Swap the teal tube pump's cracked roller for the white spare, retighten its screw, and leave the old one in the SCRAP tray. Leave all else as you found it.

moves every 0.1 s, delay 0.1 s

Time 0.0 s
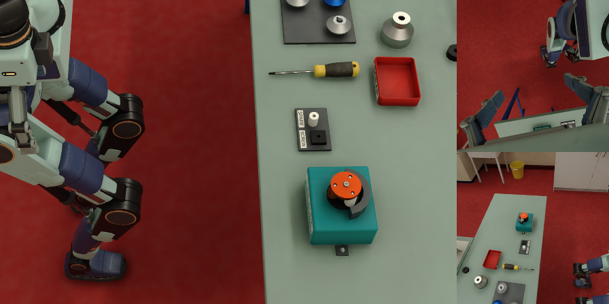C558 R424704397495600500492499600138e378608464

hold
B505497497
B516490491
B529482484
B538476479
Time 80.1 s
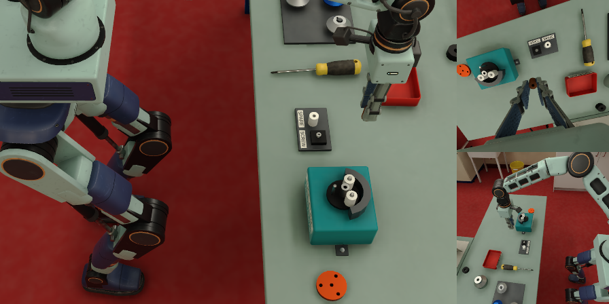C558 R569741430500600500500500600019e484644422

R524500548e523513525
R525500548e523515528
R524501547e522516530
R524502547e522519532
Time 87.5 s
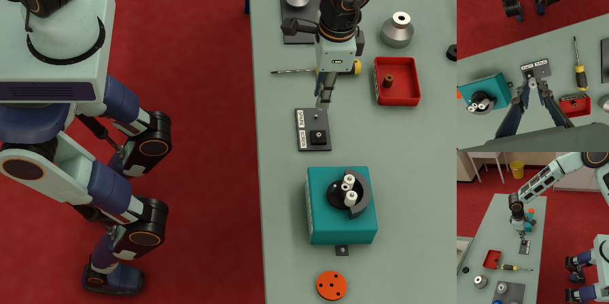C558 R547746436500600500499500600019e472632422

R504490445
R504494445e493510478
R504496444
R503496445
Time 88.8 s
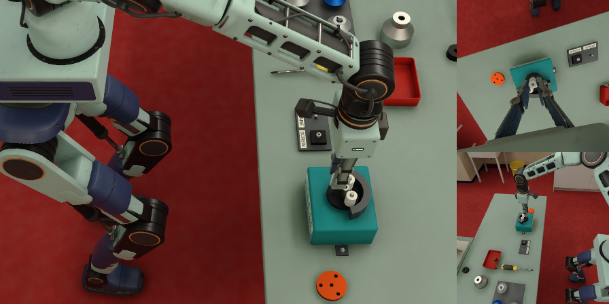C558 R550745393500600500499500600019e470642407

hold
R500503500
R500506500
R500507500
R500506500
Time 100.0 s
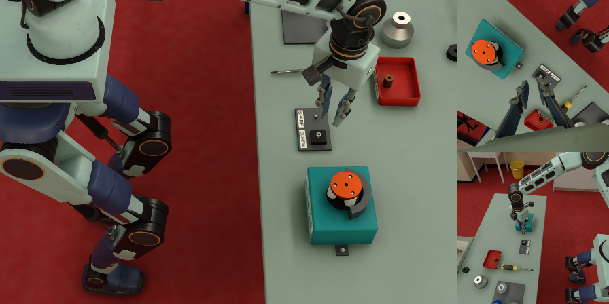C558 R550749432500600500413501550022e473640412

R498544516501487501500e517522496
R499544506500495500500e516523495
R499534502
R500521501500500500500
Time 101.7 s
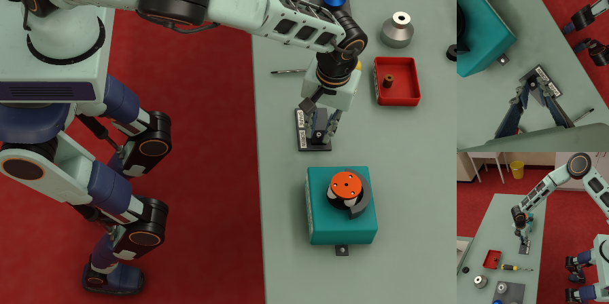C558 R548773436500600500408500539022e482652410

hold
hold
hold
hold
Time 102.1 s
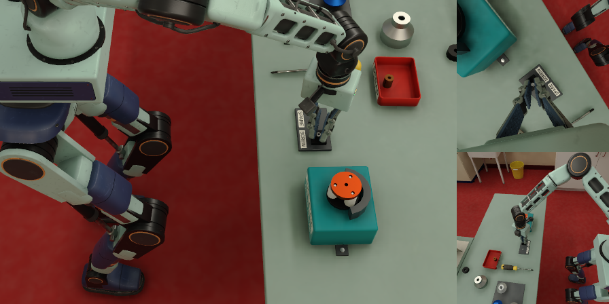C558 R548773436500600500408500539010e482652410

hold
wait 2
R500492500
R500483499
R500470496500497500500
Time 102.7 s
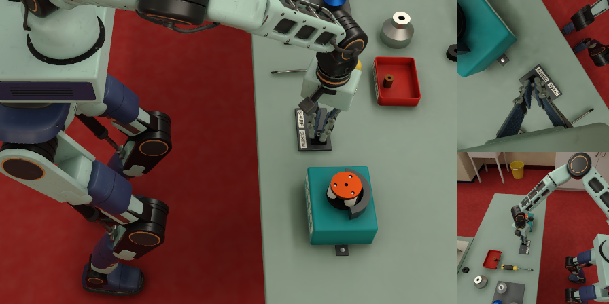C558 R549772436500600500408500539009e482651410

R501460491500494500500e483485495
R503458481500488500500
R504463471501482501500
R506469462501476501500
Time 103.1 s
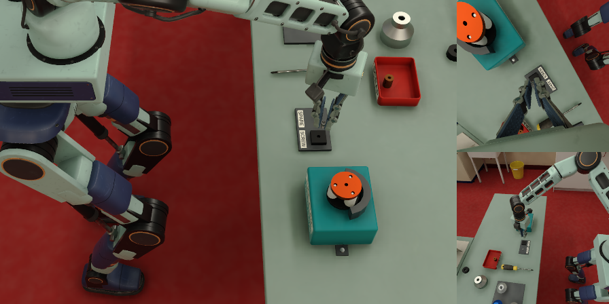C558 R549755430500600500403500526009e473645407

R507475456500472500500
R507479454500470500500
R507480454500470500500e491513483
R506481455500471500500e494514485
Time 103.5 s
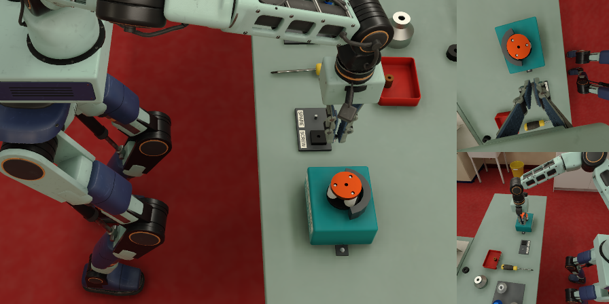C558 R552744413500600500401500489009e469647402

R506482457500473500500e497512489
R505489467500478500500e500511493
R503499478499485500500e501510495
R502509490499492500500
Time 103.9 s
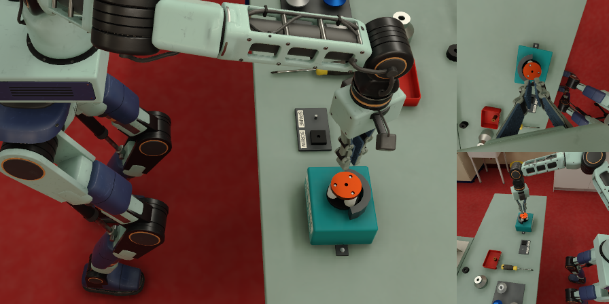C558 R554737395500600501413500450009e467654396

R501513497
R501510500
R500503500
hold
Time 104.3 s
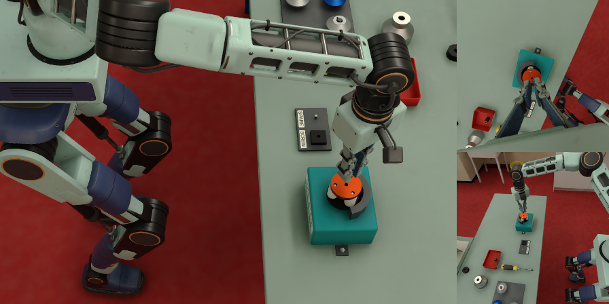C558 R554741393500600500416500446009e468656395

hold
hold
R501504500
R502509500
R502512500
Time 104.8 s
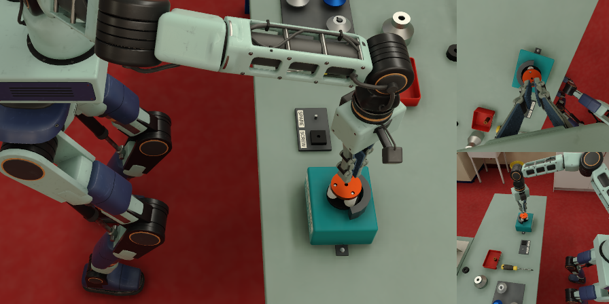C558 R555742393500600500416500446009e469657395

R501512500
R500510500
R500508500
R500508500
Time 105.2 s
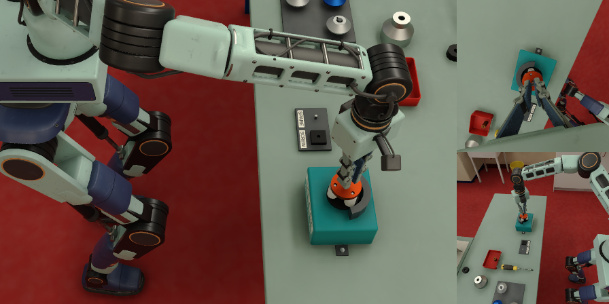C558 R555747393500600500416500446009e469658395

R500508500
hold
hold
R500502500500523500500
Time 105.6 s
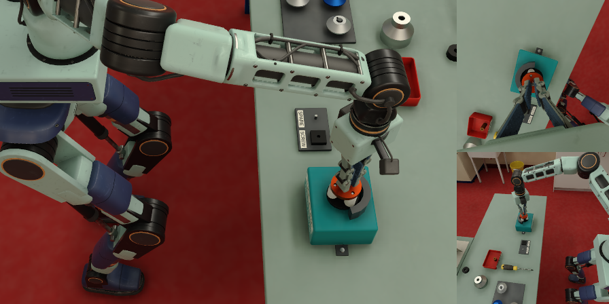C558 R555749393500600500416500446009e470659395

R499502500499546500500e501492505
R500502500499553500500
R500502500500554500500
R500502500500555500500
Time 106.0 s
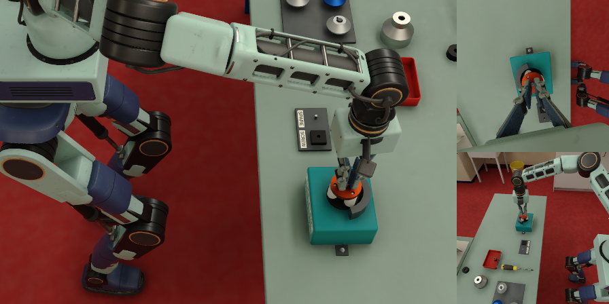C558 R555749393500600500400500506009e471655397

R500502500499556500500e504491509
R501502500499554500500
R501502500499555500500
R501502500499554500500
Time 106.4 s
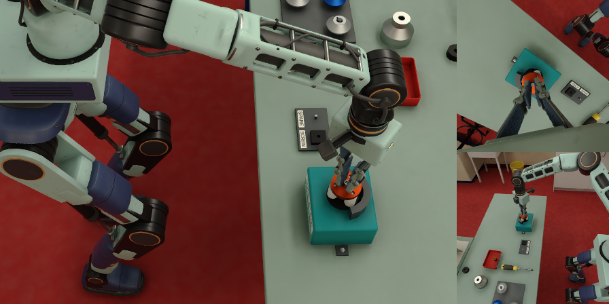C558 R555749393500600500429500571009e472652401

R501502499499555500500e505492510
R501502499499556500500
R501502499499555500500
R502502498499555500500
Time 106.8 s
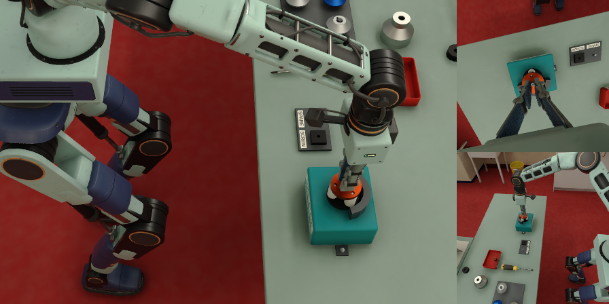C558 R554749393500600500513500599009e474647407

R501502498499556500500e505494511
R501503498498556500500
R501503497498554500500
R501503497499555500500
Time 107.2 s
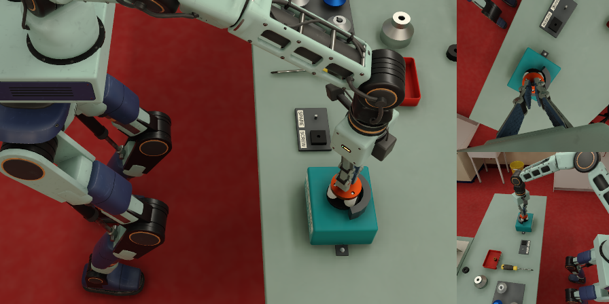C558 R555749394500600501582500558009e477644412

R500503497499555500500e505495511
R500503497498555500500
R500503496498554501500
R499503496499555501500
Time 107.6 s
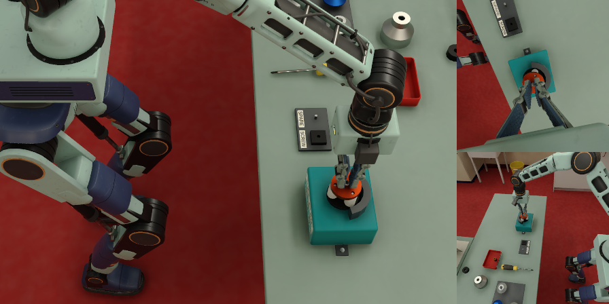C558 R555749394500600501600500490009e479642416

R499503496499555500500e505497511
R498503497498555501500e505497511
R498503497498556501500
R498503497499555501500
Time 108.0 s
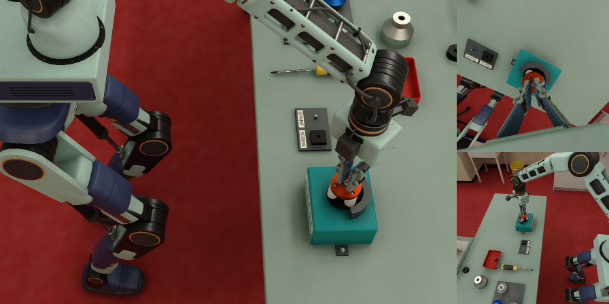C558 R555749394501600501561500421009e482641422

R498503497499551501500
R498502497499532501500
hold
hold
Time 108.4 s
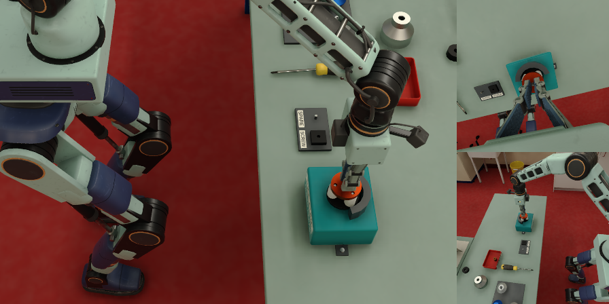C558 R555749393501600501497501400009e484640427

R497502498499501501500
hold
hold
R498502498500500501511
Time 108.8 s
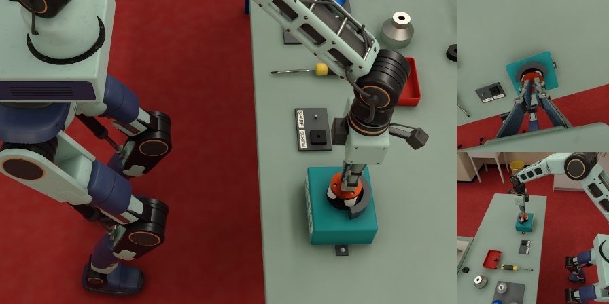C558 R555749393501600500496500400009e484640427

hold
hold
R499502500
hold
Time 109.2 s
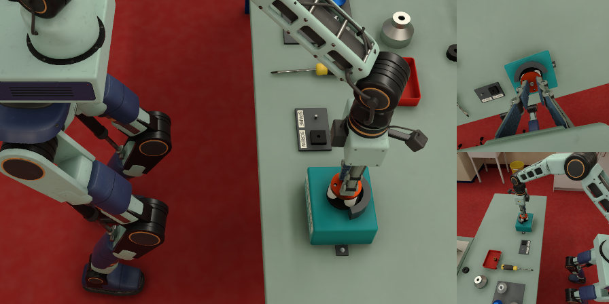C558 R555750393500600500495500400020e485640427

hold
hold
R500492500500499500500
R500485502500496500540
R501486508500484500500
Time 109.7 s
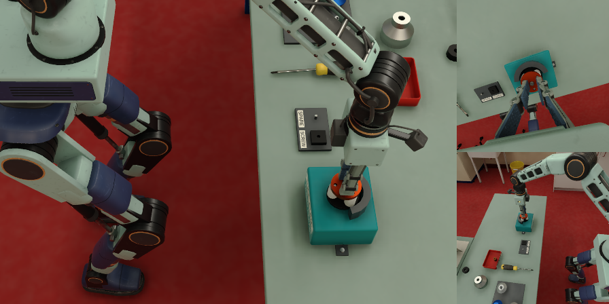C558 R555749393500600500496500400020e484640427

R502493515500470500500e493494499
R502498522500457500500e493495497
R502499525501450500500
R503500527501447500500
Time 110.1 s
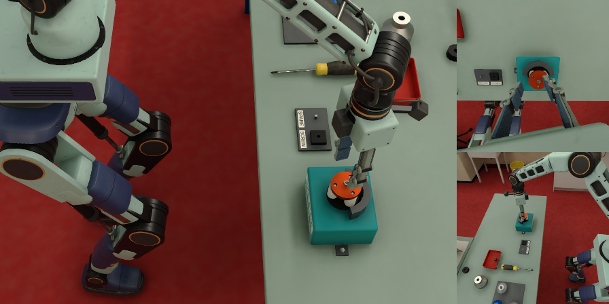C558 R556745400500600500547500411060e481636427

R504502526501446500500
R503502527501444500500
R503501526501446500500e497500494
R503501527501445500500e498501493
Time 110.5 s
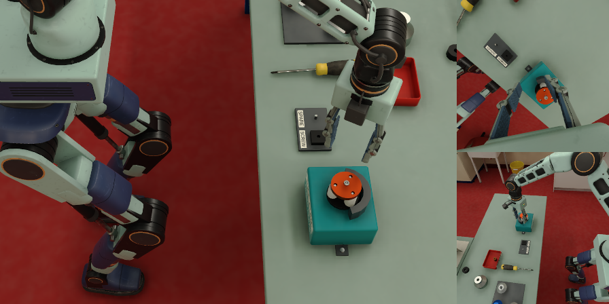C558 R557745411500600500593500464060e480636427

R503501526500446500500e499502495
R503502527500446500500e500504496
R503501527501445500500e501505495
R503501527501445501500e502505495
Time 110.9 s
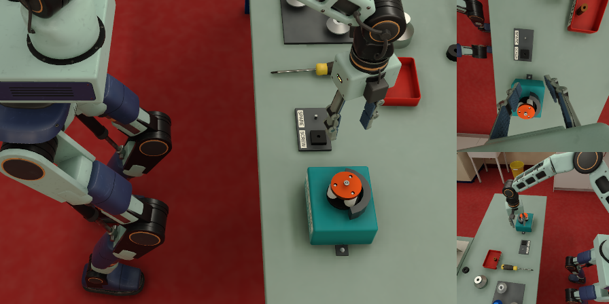C558 R558746424500600499584500554060e479637424

R503501526501446501500e503506495
R503502528501445500500e504507495
R503501526501446500500e504507495
R502501527500445500500e505509496
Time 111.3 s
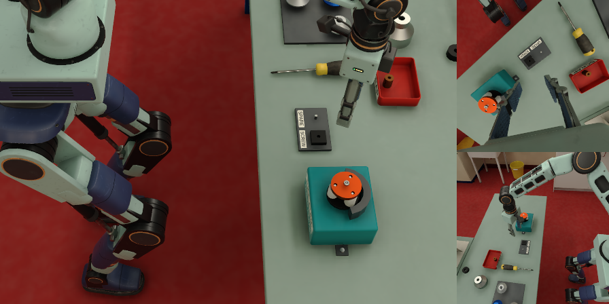C558 R559746434500600500527500596060e481639423

R503502527500445500500e506510496
R503501527501446500500e507511497
R503501527501445501500e508512497
R503501526500446501500e509513498
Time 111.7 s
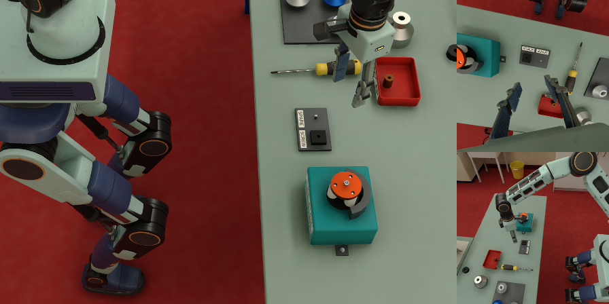C558 R561747448500600500438500578060e484644421

R503501526500446500500e510513499
R503501528501445500500e510514500
R503501528501445500500e511514501
R503501527501445500500e511514502
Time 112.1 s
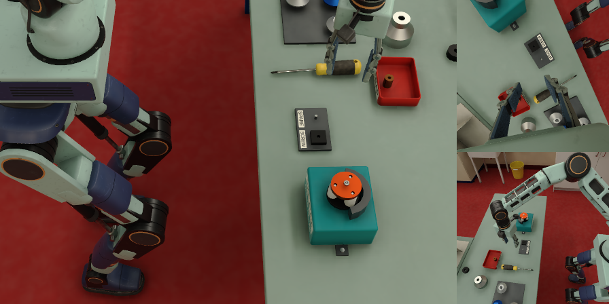C558 R562747458500600500402500518060e487649421

R503502526500446500500e512515504
R503502527500445500500e512516505
R503501527500445500500e512515507
R503501526500445500500e512515508
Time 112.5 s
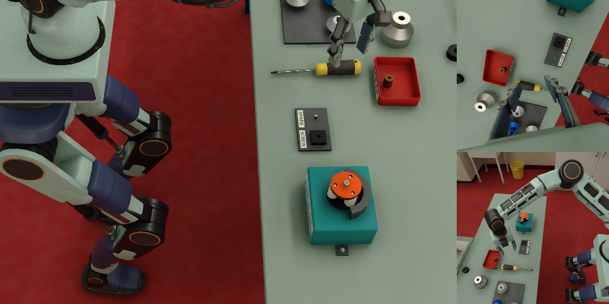C558 R563748470500600500421500439060e493655422

R503503526501447501500e512515509
R503512522501455501500e512517508
R502521516500466500500e510518505
R501523509500482499500
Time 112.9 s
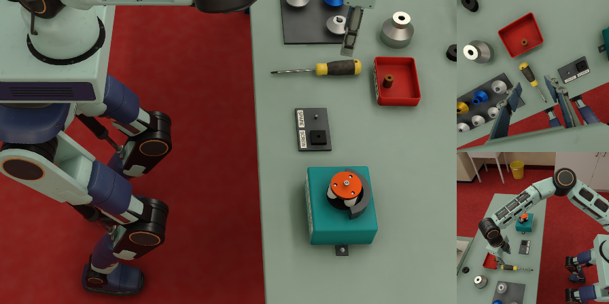C558 R564750481499600500486500401060e498662426

R500520504501493500500
R499512501
hold
hold
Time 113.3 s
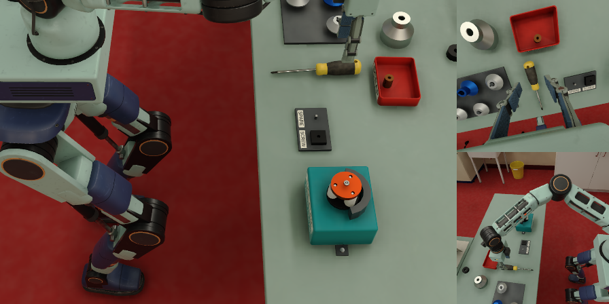C558 R565758483499600500503500400060e500667427

hold
hold
R501502500500500501495
R502506500499500504500
R503512501499500508500
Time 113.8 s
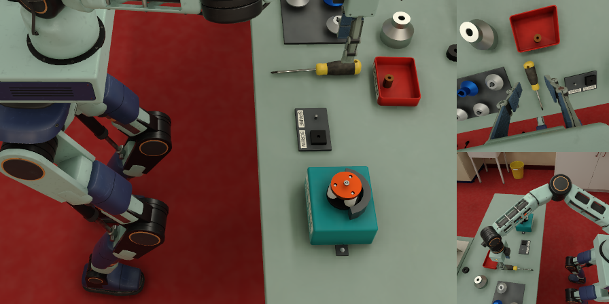C558 R565759483498600500503500400055e501669428

R504517502500499512500
R504521502500499514500
R503525501499500514500
R502524501499500511500
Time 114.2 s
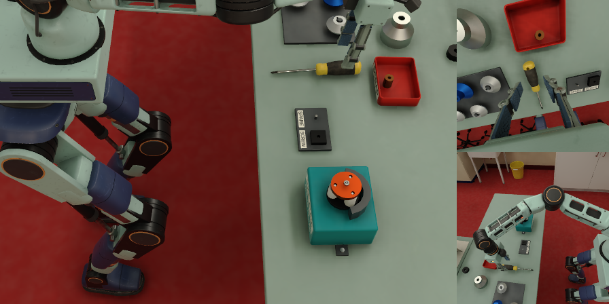C558 R566767484479598500503500400055e509682440

R501521501499500508500
R501516500499500504500
R500512500
R500506499500500500500
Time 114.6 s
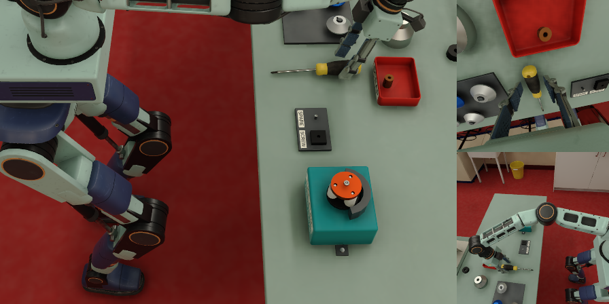C558 R567775484469595499503500400055e511690448

hold
R501500500
R500500501500500500460
R500500500500500500460
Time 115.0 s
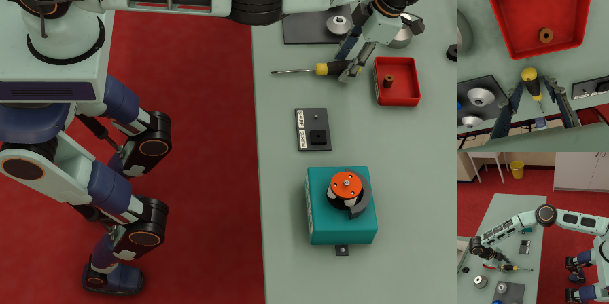C558 R567777484469595499503500400055e511690448

R500500500500500500460
hold
hold
R500500500500500500460
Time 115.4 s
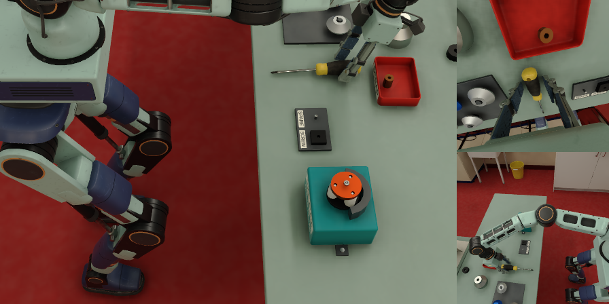C558 R567777484469595499503500400047e511690448

R500500500500500500460
R500500500500500500490
R500500500500500500490
R500500500500500500490
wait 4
R500493499500501498500
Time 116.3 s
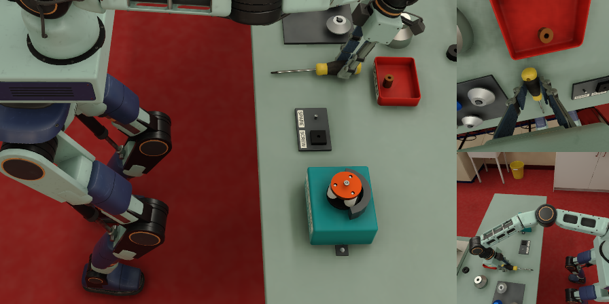C558 R567777484469595499503500400032e511690448

R499483497500502497500e496487484
R499468491500504495500e492476475
R499459485500506493500e487467467
R499455477500509491500
